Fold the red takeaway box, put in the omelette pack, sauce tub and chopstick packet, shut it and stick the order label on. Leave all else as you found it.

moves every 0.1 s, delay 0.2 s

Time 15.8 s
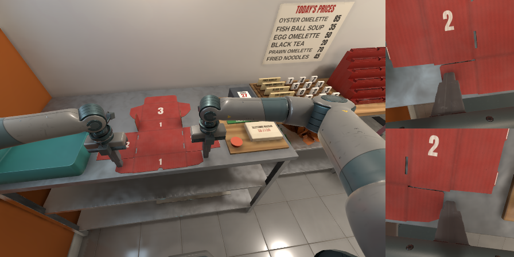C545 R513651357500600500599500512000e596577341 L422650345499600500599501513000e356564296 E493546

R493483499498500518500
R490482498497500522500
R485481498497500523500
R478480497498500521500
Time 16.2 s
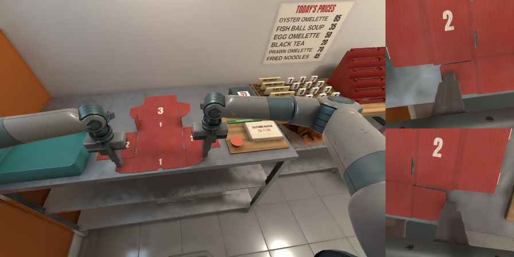C545 R512648356490599499599510512000e601577338 L422650345499600500599501513000e356564296 E493546

R471481496499500516500
R462483495500499507500
R458487494500500497500
R457491494501500489500
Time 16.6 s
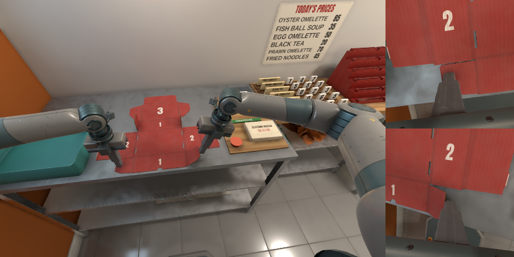C545 R507641356467594496594533512000e609578334 L422650345499600500599501513000e355564296 E493546

R457499494502500484500 L500506498
R460510494503500482500 L500499499
R465519495503500482500 L498492498
R474527496502500485500 L484491497
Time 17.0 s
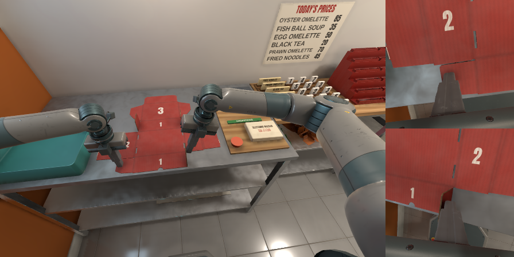C545 R493638354475597497596525512000e593576342 L423650345499600500599500513000e356564296 E493546

R483530497502500489500 L470493495
R492523497 L472502495
L485509496
L500509499
